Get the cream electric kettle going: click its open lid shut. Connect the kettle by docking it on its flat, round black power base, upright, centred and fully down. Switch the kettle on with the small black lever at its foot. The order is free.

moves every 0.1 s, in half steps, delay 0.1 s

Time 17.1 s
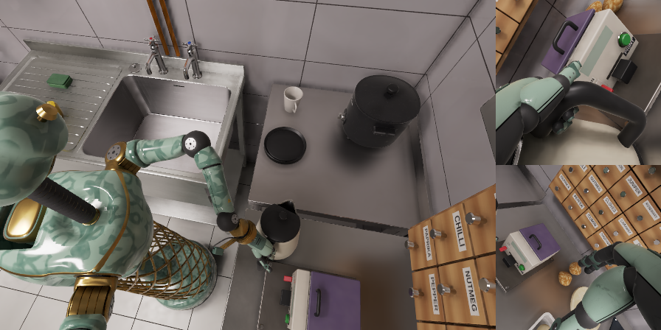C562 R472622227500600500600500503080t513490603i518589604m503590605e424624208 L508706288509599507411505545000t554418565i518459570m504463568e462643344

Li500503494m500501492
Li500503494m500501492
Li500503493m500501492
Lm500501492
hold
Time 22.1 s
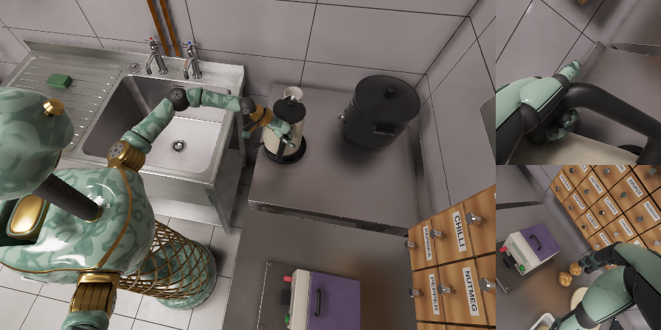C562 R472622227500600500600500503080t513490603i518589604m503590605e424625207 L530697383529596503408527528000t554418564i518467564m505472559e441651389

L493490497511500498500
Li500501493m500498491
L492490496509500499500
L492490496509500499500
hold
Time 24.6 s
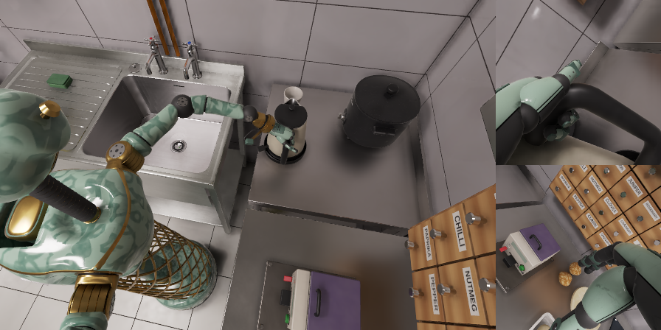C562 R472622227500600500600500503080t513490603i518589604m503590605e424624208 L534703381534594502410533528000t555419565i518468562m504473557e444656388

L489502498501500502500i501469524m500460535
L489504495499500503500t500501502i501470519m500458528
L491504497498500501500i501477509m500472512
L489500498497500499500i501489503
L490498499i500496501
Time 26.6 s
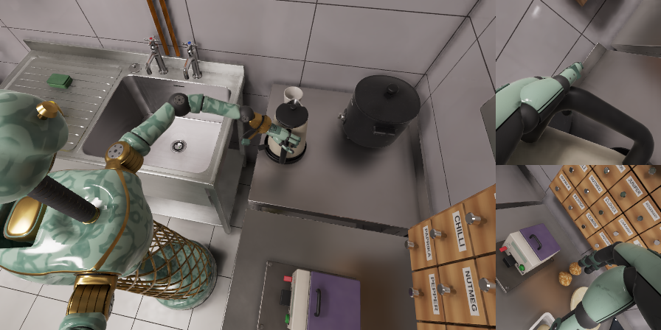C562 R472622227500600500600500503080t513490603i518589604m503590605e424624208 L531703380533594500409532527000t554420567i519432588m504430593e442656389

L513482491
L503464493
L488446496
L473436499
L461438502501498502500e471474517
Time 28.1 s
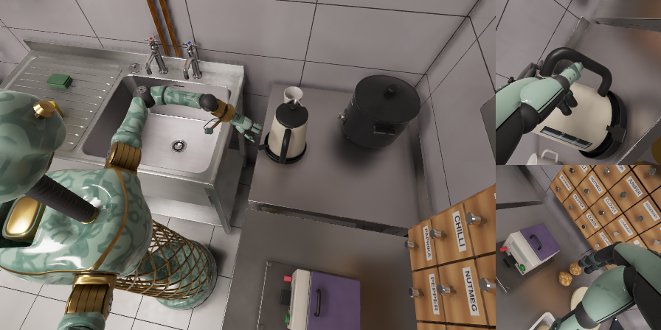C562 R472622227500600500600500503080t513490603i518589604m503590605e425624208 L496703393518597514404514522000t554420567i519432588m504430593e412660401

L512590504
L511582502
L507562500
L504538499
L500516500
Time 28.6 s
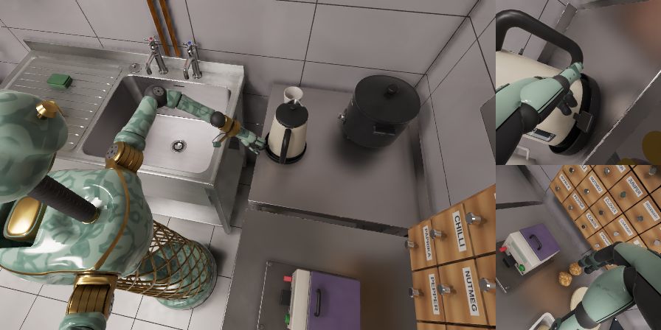C562 R472622227500600500600500503080t513490603i518589604m503590605e425624208 L500725394517598514404514523000t554420567i519432588m504430593e422657399

L497504499
hold
hold
hold
hold
hold
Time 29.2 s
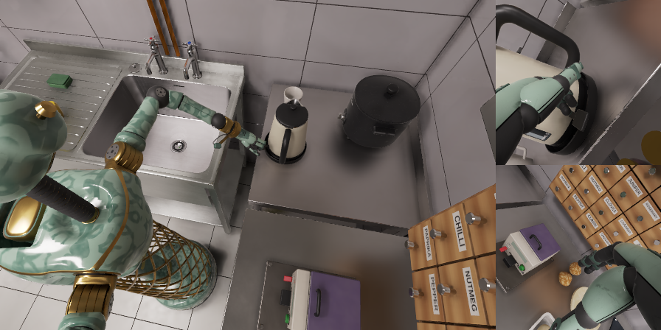C562 R472622227500600500600500503080t513490603i518589604m503590605e425624208 L500726394517598514404514523000t554420567i519432588m504430593e424657399

L499498498
hold
hold
hold
L499512503500504500500
L502524511500506500500e528498489
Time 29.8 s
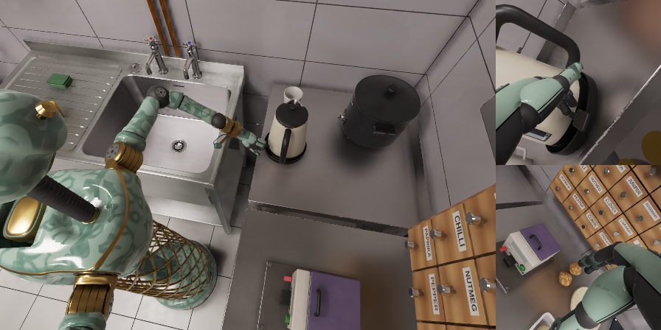C562 R472622227500600500600500503080t513490603i518589604m503590605e425624208 L500726394517598514404514523000t554420567i519432588m504430593e424657399

L503522512502506499500e522508493
L502518506e511516495
L498518504e508518497
L496516501e508514497
Re503500501 L494516499e508514497
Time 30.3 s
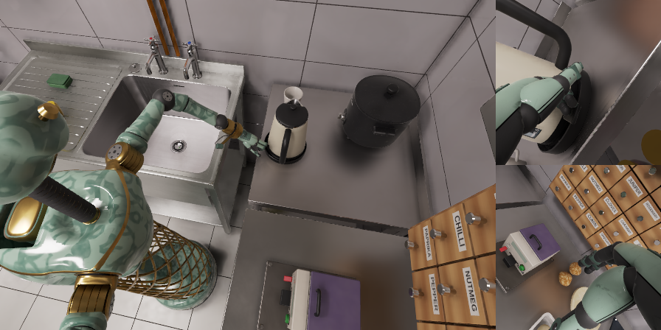C562 R472622227500600500600500503080t513490603i518589604m503590605e425625208 L501732397519597514405514526000t554420567i519432588m504430592e428659397

L494520499m500500502e509512496
L496520501m500500503e508510495
Le501506497
hold
hold
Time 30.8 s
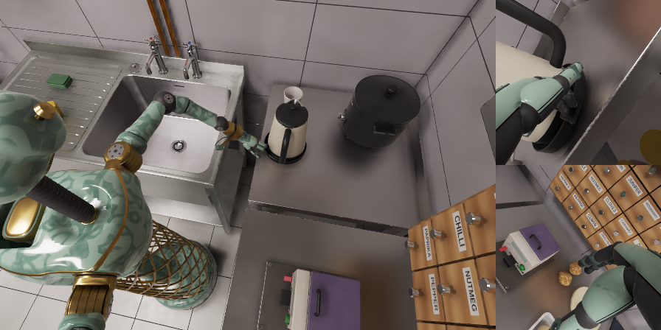C562 R472622227500600500600500503080t513490603i518589604m503590605e425624208 L501735397519597514405514527000t554420567i519432588m504430593e428662397

Re503500501 L494488499e502488499
Re503500501 L493474500m500498501e498474501
Re503500501 L491458497m500499500e492464503
Re503500501 L482446495m500500499e479462504
L470436491e449482514
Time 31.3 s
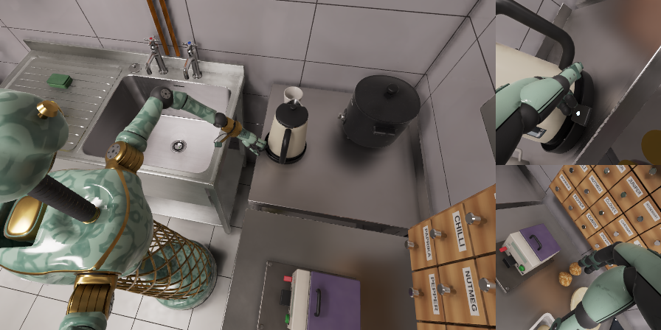C562 R472622227500600500600500503080t513490603i518589604m503590605e425624208 L500728397518597513405514527000t554420567i519432588m504429594e427657398

L459428489
L456424484500500500500
L455424482e429588501
L455430486
L460440493
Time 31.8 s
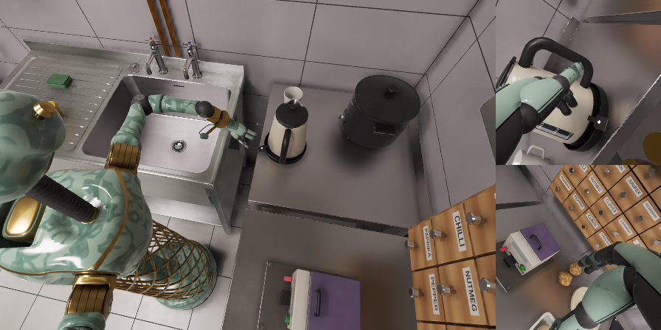C562 R471622227500600500600500503080t513490603i518589604m503590605e425624208 L489709393518597513405514526000t554420567i519432588m504429593e407669400

L472454494
L480470494
hold
L494496499
hold
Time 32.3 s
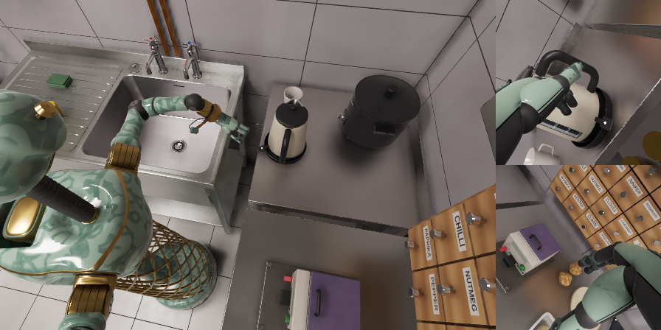C562 R472622227500600500600500503080t513490603i518589604m503590605e425624208 L484700392518597513405514527000t554420567i519432588m504429593e402674399

hold
hold
hold
hold
hold
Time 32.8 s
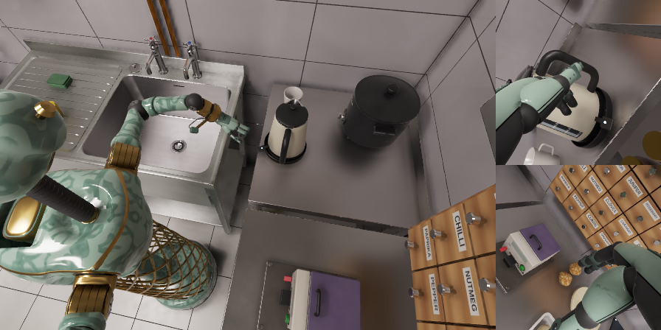C562 R472622227500600500600500503080t513490603i518589604m503590605e425624208 L484700392518597513405514527000t554420567i519432588m504429593e402674399

hold
hold
hold
hold
hold
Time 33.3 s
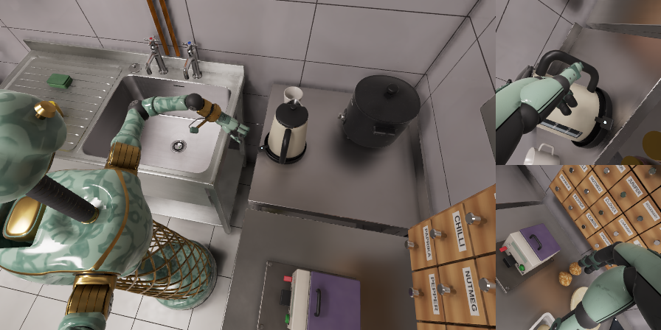C562 R472622227500600500600500503080t513490603i518589604m503590605e425624208 L484700392518597513405514527000t554420567i519432588m504429593e402674399

done
